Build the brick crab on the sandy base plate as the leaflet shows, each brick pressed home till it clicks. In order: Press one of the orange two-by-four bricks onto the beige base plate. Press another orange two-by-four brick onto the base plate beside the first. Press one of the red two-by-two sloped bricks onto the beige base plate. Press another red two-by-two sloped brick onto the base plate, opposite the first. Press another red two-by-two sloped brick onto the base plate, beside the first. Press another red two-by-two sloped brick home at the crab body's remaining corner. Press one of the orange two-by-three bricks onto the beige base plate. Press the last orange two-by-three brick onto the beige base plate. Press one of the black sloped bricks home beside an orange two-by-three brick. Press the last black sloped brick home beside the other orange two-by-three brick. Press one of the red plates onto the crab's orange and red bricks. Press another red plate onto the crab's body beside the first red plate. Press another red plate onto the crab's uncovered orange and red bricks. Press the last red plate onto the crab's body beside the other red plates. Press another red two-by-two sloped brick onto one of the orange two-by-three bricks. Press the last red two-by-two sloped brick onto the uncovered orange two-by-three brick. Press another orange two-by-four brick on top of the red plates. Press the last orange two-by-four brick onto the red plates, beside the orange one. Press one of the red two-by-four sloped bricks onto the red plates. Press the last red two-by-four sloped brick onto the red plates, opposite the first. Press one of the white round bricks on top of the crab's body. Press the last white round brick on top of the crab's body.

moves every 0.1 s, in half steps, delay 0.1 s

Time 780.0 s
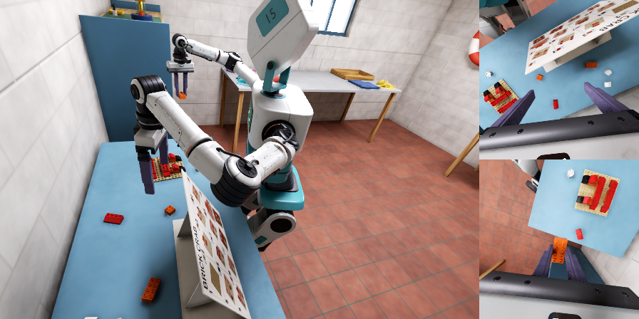C535 R431625557500600501414500449031e497577588 L451619386500600500499500400128e506579343

R482598447501488501500
R482602444503484503500
R482604444503482503500
R482604444501482504500
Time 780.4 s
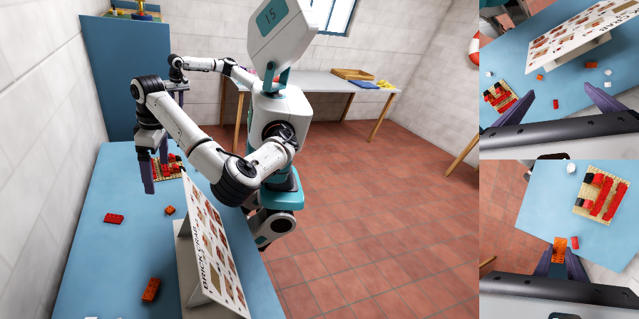C535 R427648545499600503420501440031e491585584 L451619386500600500499500400128e506579343

R481602445501484504500
R484598448503488503500
R485590455500490503500
R490582465500492503500
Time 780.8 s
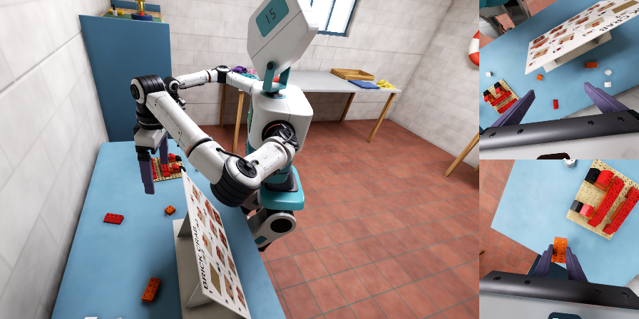C535 R423670534497600504427500432031e484594577 L450619386500600500499500400128e506579343

R494572480
R496566490
R499560496
R500552500
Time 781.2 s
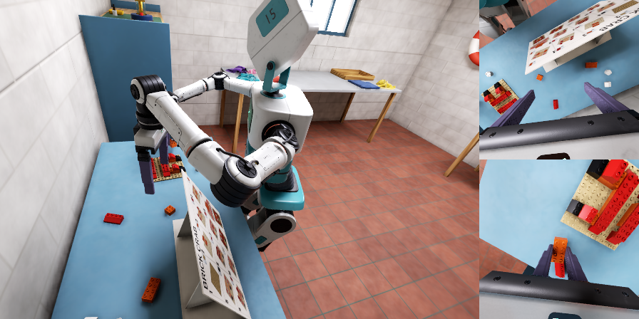C535 R422685531496600504428500431031e482601574 L451619386500600500499500400128e506579343

R500530500
R500510500
hold
hold
R500506500500498500500
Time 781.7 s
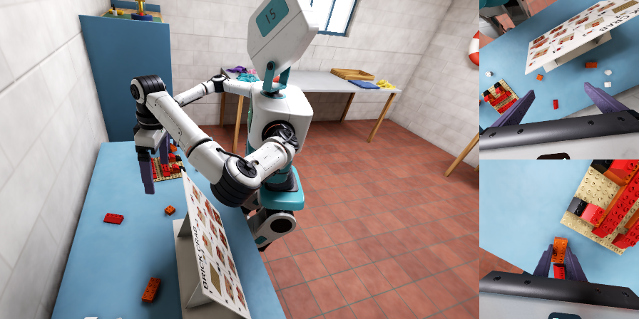C535 R422689530496600504428500431031e482603573 L451619386500600500499500400128e506579343

R500510500
R500510500
R500506500500500500518
hold
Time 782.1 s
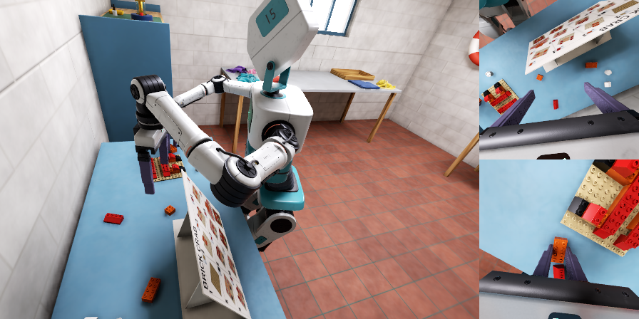C535 R422691531496600504428500430031e482604573 L451619386500600500499500400128e506579343

hold
R500500500
hold
hold
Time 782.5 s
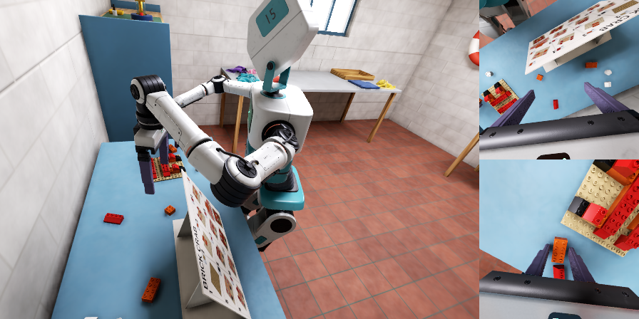C535 R422691531496600504429500430049e482604573 L451619386500600500499500400128e506579343

R500498500
R500484500
R500470500
R500468500496500496500
R500474500491500492500
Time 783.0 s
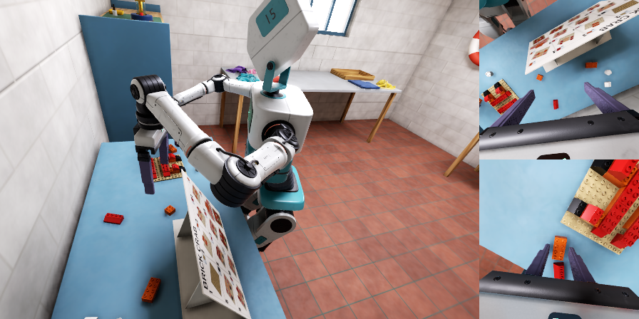C535 R422687530496600504429500430049e482602574 L451619386500600500499500400128e506579343

R500484500493500493500
hold
R500500500
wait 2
R500488500
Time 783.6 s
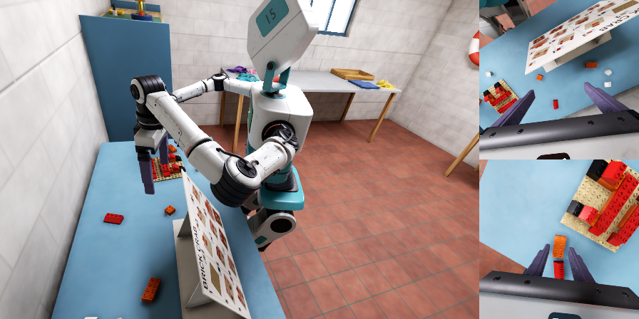C535 R422684531500600500428500430049e482601574 L451619386500600500499500400128e506579343

R500474500500504500500
R500472500500526500500
R500476500500552500528
R500482500500570500500
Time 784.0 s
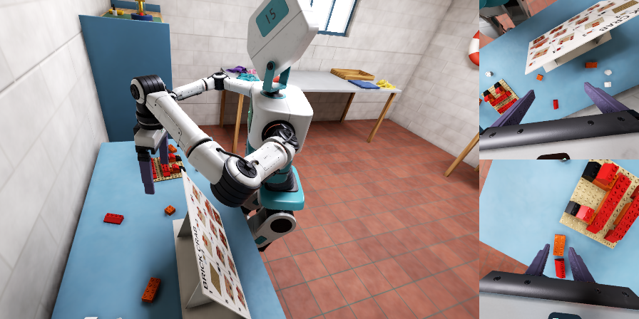C535 R422679531500600500419500441049e482599575 L451619386500600500499500400128e506579343

R500490500501578499500
R500494500500582500500
R500496500500582500500
R500498503500582500500e501496501
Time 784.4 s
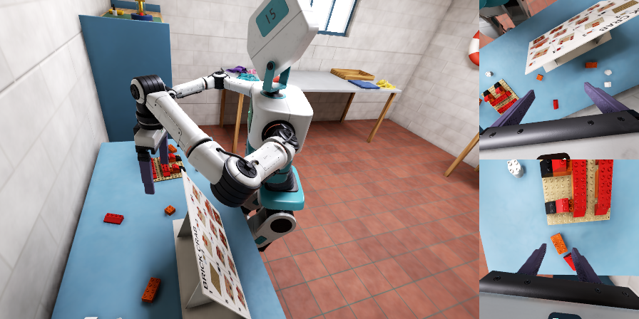C535 R422677531500600500400500498077e482599575 L451619386500600500499500400128e506579343

R499502501500584500500
R500506500500584500500
R500512500500578500500
R500524500500554500500
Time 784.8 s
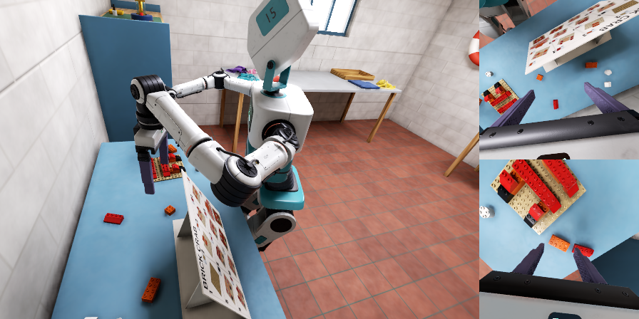C535 R422678531500600500418500558077e482599575 L451619386500600500499500400128e506578343

R500538500500526500500
R500534500500510500500
R500520500
hold
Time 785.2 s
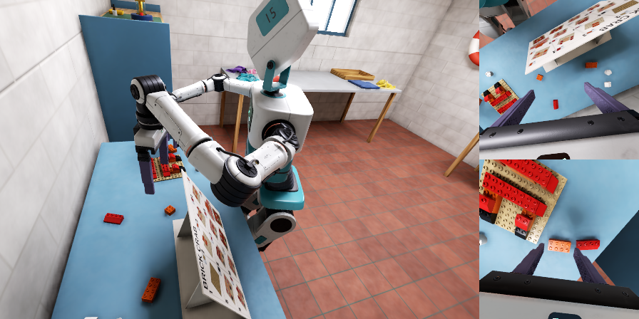C535 R422684531500600500432500573077e482602574 L451619386500600500499500400128e506578343

R500504500
hold
hold
hold
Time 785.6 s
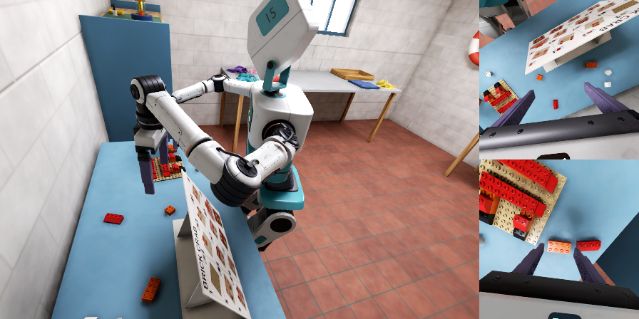C535 R422685531500600500431500573077e482603574 L451619386500600500499500400128e506578343

R500510500500498500494
R500520500499496501500
R501528499
R500526500500498500500
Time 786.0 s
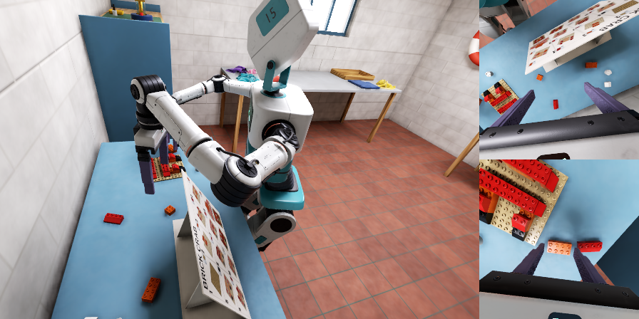C535 R422688531500600500430500572071e482604573 L451619386500600500499500400128e506578343

R500516500
R500506500500500500460
R500502500500500500460
R500500500500500500490
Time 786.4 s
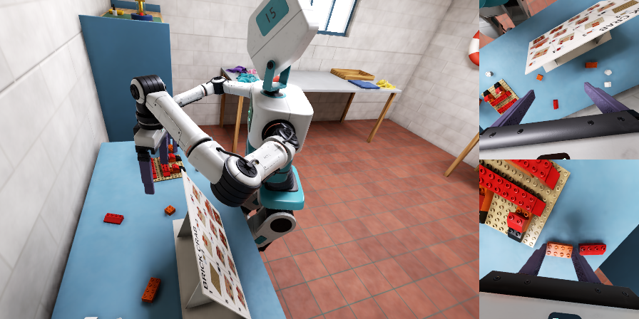C535 R422691531500600500430500571063e482605573 L451619386500600500499500400128e506578343

R500500500500500500490
R500498500500500500490
R500482500e500486503
R499462499e500474506
R500440494500498500500
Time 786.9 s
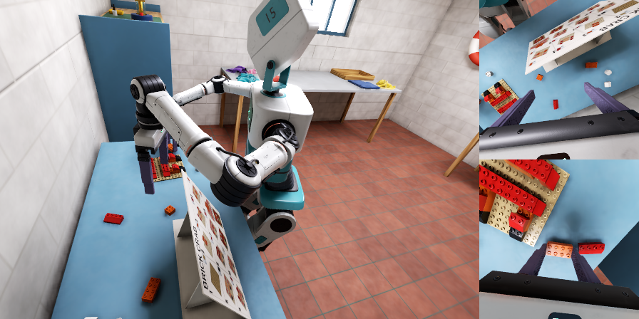C535 R422687531500600500430500571063e482602573 L451619386500600500499500400128e506578343

R498428487500490500500
R492440456500464500500
R488464427501436499500
R485482418501422499500
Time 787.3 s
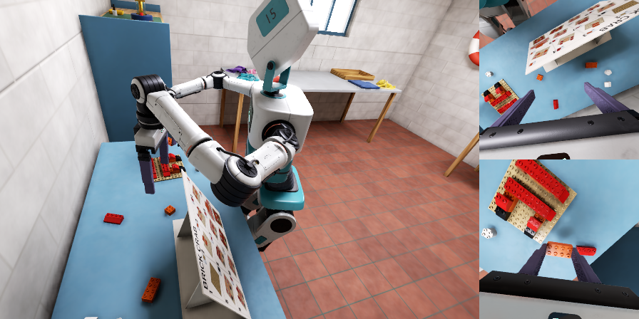C535 R421675521500600500413500549063e478597569 L451619386500600500499500400128e506578343

R486494422500420500500
R486500425499418501500
R486502422499418501500
R485504415500426500500
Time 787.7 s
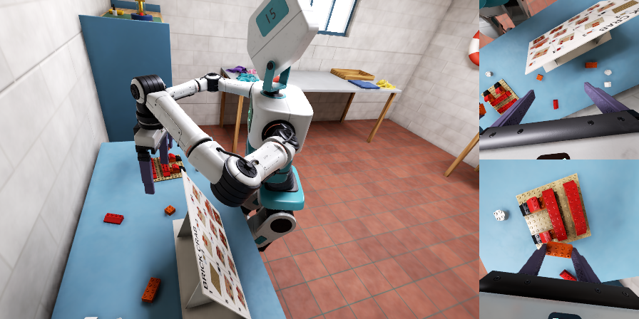C535 R418674504500600500401500488063e472598555 L451619386500600500499500400128e506578343

R485508415500438500500
R488512432499462501500
R491516455
R495516479
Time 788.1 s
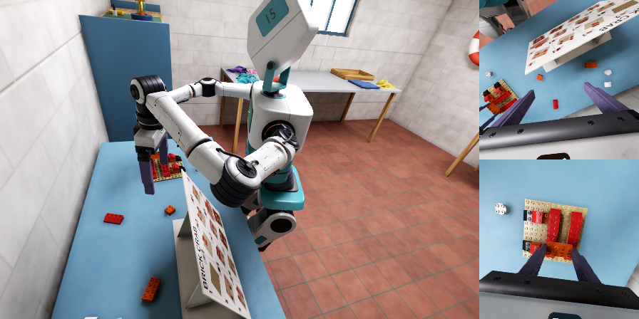C535 R415676489500600500409500459063e469600540 L451619386500600500499500400128e506578343

R498512493
hold
hold
hold
hold
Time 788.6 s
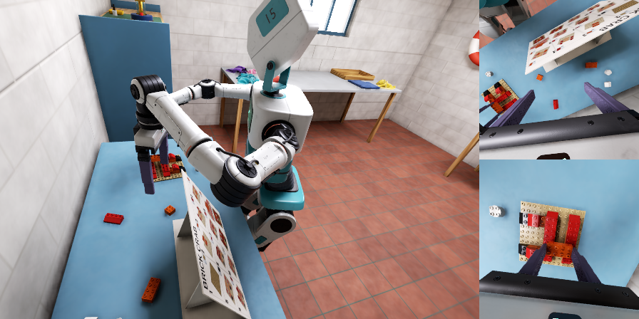C535 R415678488500600500409500459063e469601540 L451619386500600500499500400128e506578343

hold
R500514503
R499528504
R500526503
R501516499
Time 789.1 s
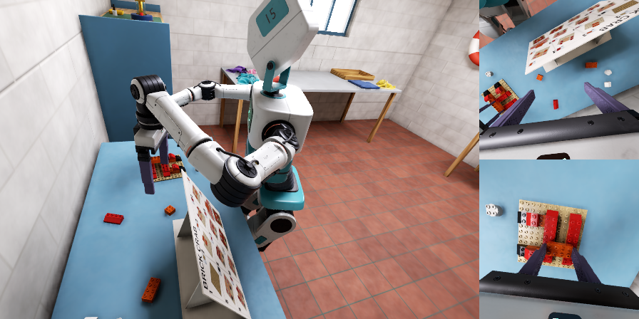C535 R415682489500600500409500459063e469603540 L451619386500600500499500400128e506578343

R499506501
R496504504
R493504504
R494502500
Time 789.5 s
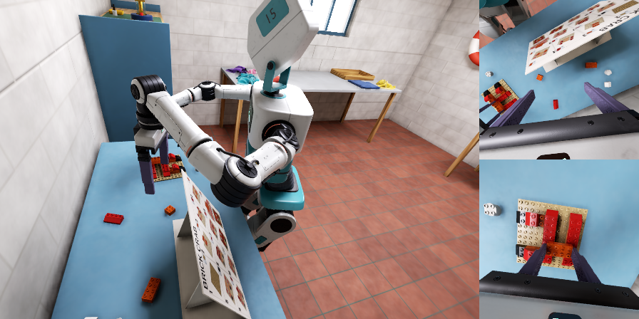C535 R414682489500600499409500459063e469603539 L451619386500600500499500400128e506578343

R504504496
R510508496
R507518498
R500526503
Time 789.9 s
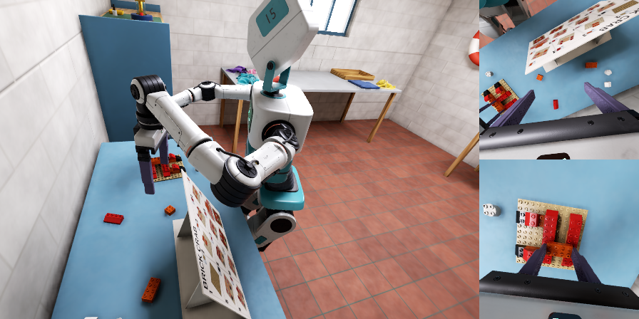C535 R415683488499600500409499459063e469603540 L451619386500600500499500400128e506578343

R500526503
hold
R500524503500500500500
hold
R500522503500500500505
R501512501
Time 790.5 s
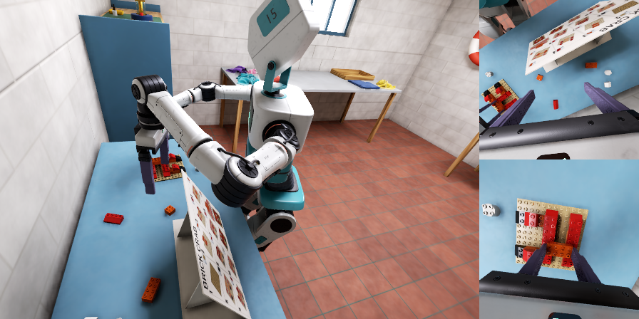C535 R415683488500600500409500459063e469604539 L451619386500600500499500400128e506578343

R501502501500500500512
R500500500
R500498500
hold
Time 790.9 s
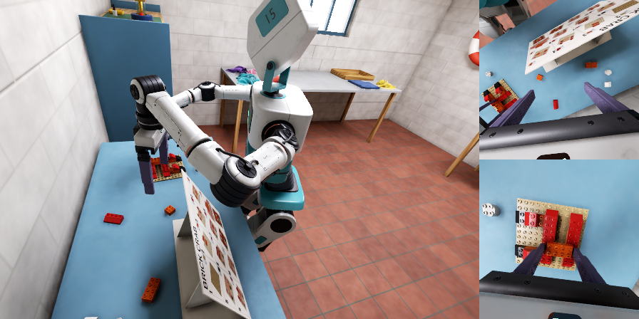C535 R415683488500600500409500459075e469604539 L451619386500600500499500400128e506579343

R499496501
R499478501
R501456501
R507436513500496500500
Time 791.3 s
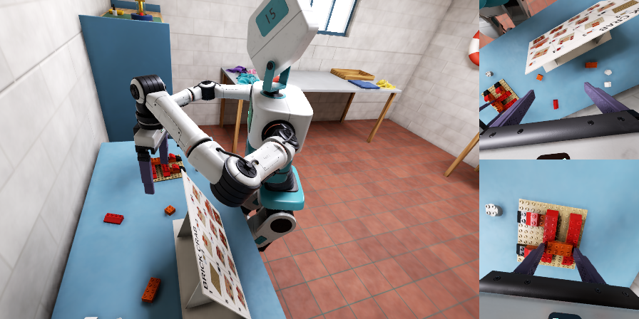C535 R415678489500600500409500459075e469601540 L451619386500600500499500400128e506578343

R516424527500490500500
R528424546500482500500
R538430564501474499500
R544436576500466497500
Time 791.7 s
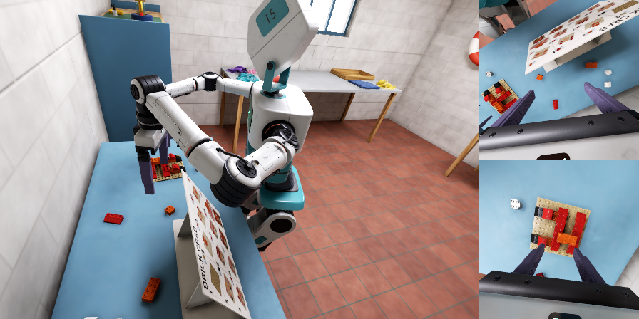C535 R420662499499600500415499447075e472592554 L451619386500600500499500400128e506578343

R548438580500460497500
R549438584500456497500
R548438583500454497500
R548438583501452499500e551470569
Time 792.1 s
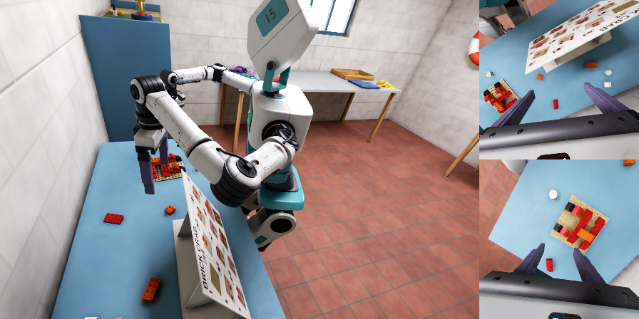C535 R431648517499600500436499423075e481587573 L451619386500600500499500400128e506578343

R548438583501452499500
R549438584501452499500
R548440583500454497500
R548440583501456496500
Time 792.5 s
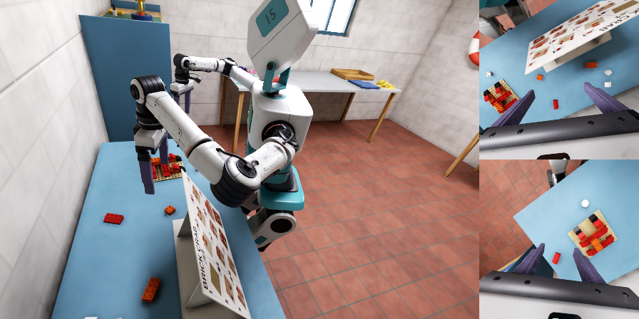C535 R441634535499600499468499405075e494582587 L451619386500600500499500400128e506579343

R548438583503460497500
R545442577501466499500
R541448570501472499500e551484530
R529462550501482499500e541478521
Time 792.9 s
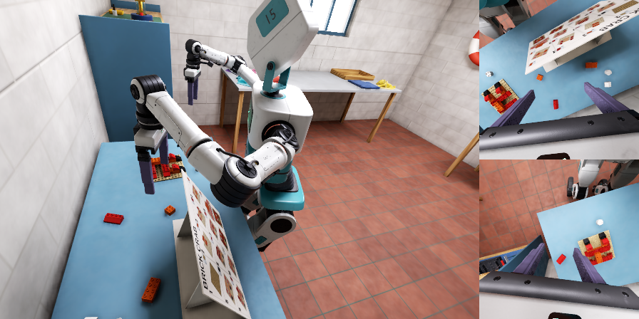C535 R451621552499600500494500400075e507580596 L451619386500600500499500400128e506578343

R519478529501492499500
R509490514500496497500
hold
hold
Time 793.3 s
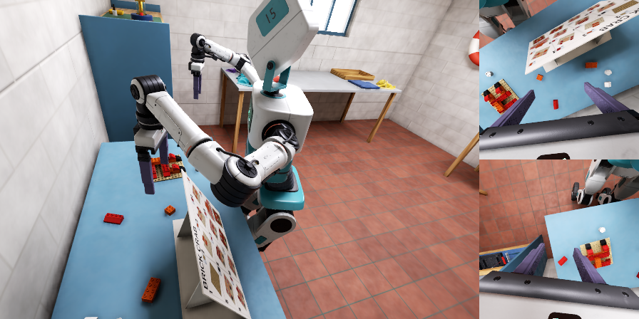C535 R454618556500600499499499400075e510579597 L451619386500600500499500400128e506578343

hold
B497500495
B487500481
R503500503 B476501464
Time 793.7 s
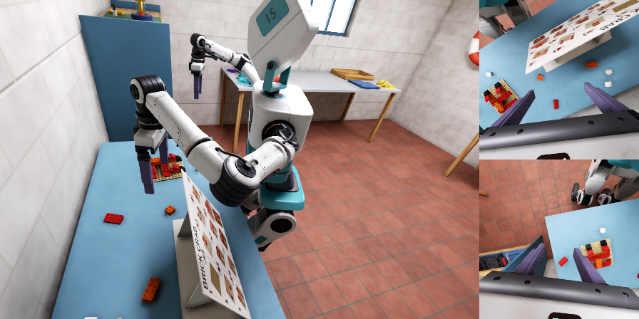C535 R458618558501600500496500400075e515579598 L450619389500600500496500400128e505578344

L504496504 B468501452
B466501450
R500500500 B471501457
B482501473
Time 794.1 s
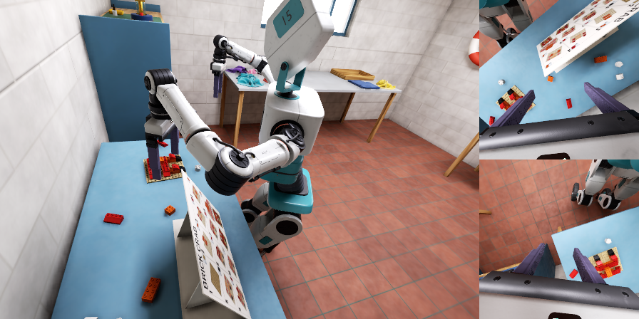C535 R487618571500600500482500402075e549579602 L454618404500600500482500402128e501578352

hold
R492502497 L495504497
hold
hold
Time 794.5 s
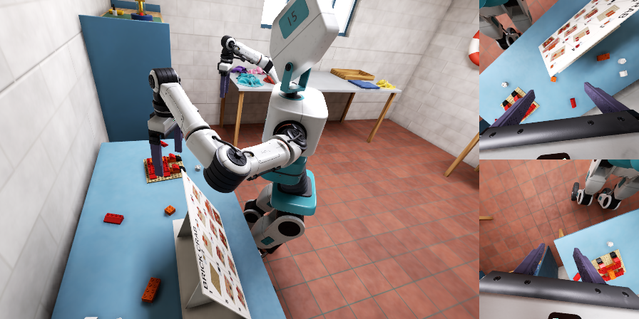C535 R489618572500600500480500402075e552579602 L454619405500600500480500402128e501578353

hold
hold
R500500500 L500500500
hold
hold
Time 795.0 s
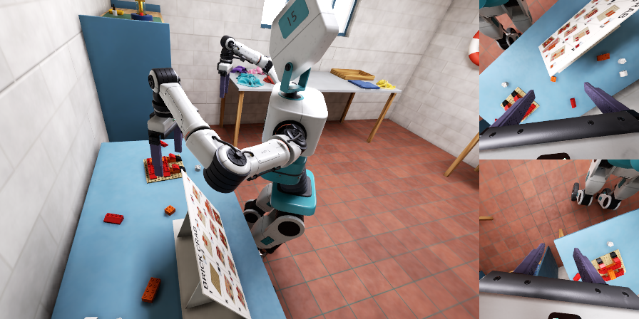C535 R489618572500600500480500402075e552579602 L455619405500600500480500402128e501578353

hold
hold
Le508484498
Le513470499
Le512470501
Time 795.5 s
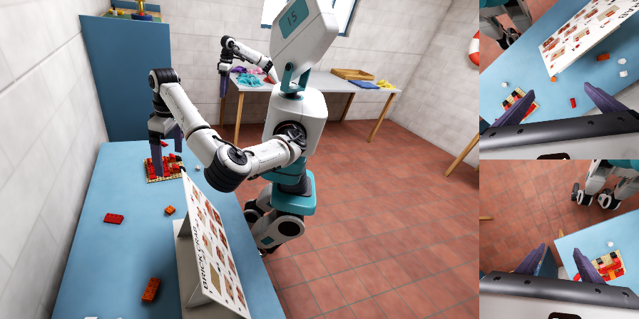C535 R489618572500600500480500402075e552579602 L455619405500600500480500402128e503575353

Le514468500
Le514470500
Le515468503
Le514466504
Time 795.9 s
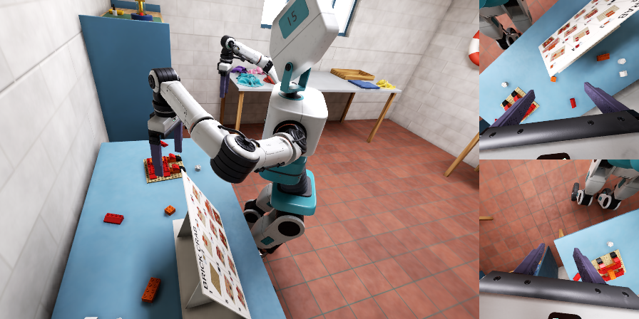C535 R489618572500600500480500402075e552579602 L455619405500600500480500402128e506568353

Le516466506
Le514466507
hold
hold
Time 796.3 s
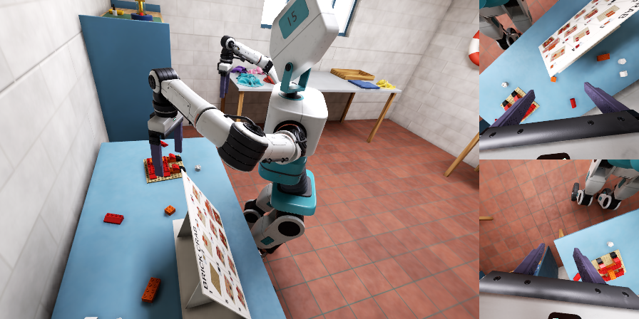C535 R489618572500600500480500402075e552579602 L455619405500600500480500402128e509562354

hold
hold
L502508487500496500460
L501520469500488500460
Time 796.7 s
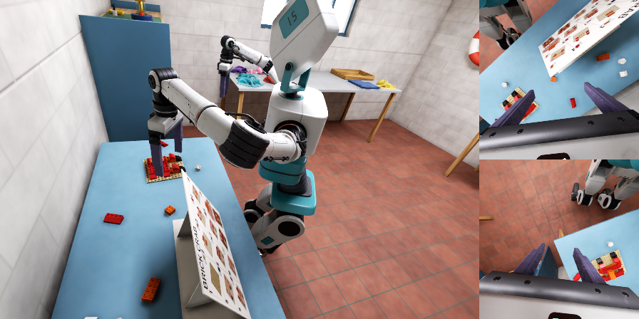C535 R489618572500600500480500402075e552579602 L455619404500600500482500402128e509563353

L501536441500472500460
L500550416500458500500
L502558403500444500500e538570453
L502560398498434499460e536574459
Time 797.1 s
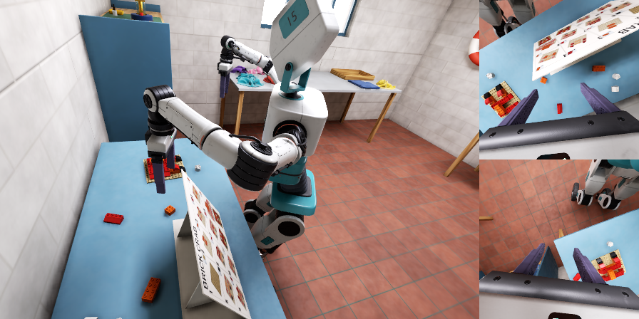C535 R489618572500600500480500402075e552579602 L455630387500600501513501401088e516574344

L501564397498426499472
L500566399497422501500
L500570402497422501500
L500574406500422500500
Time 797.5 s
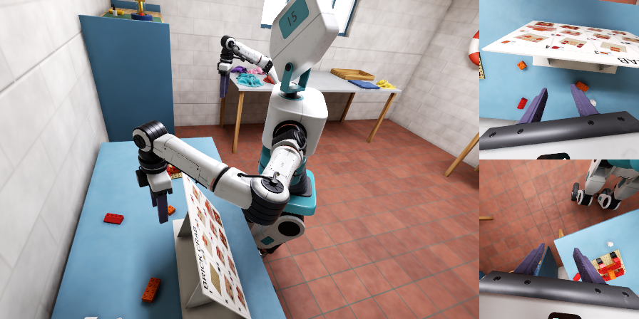C535 R489618572500600500480500402075e552579602 L455645365500600500566500425060e524588338

L498578410500424500500
L497582414497428501500
L497582421497440501500
L496582433499452502500
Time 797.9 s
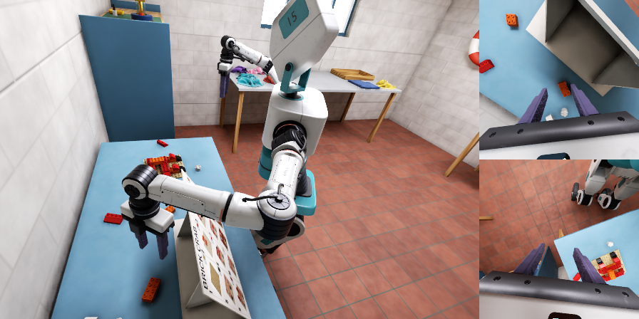C535 R489618572500600500480500402075e552579602 L455663346501600500595499470060e529594336

L497576447499468502500
L495570463499482502500
L497564483
L498556496
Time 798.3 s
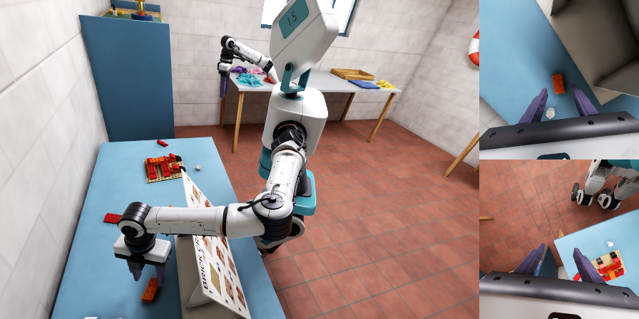C535 R489618572500600500480500402075e552579602 L454679337500600500599500487060e527594337

L500536500
L500518500
L499508502
Re499500502 Le500508500
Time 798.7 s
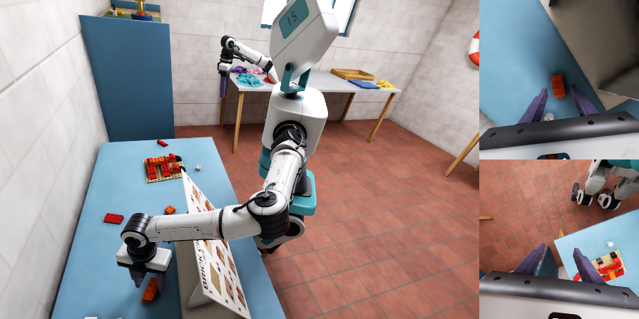C535 R489618572500600500480500402075e552579602 L454685337500600500599500487060e526594337

hold
hold
hold
L500500500
